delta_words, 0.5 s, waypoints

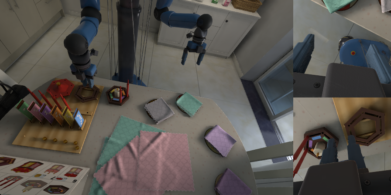R -204 560 450, 1 100 1, -98 0 20, 22. L 356 525 667, 4 97 -26, -99 0 -16, 94. Base. Camera 768, 13 81 58, 99 -15 0

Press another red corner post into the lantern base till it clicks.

R left 125 down 12 near 51 tipaway 0 L right 0 B500500500
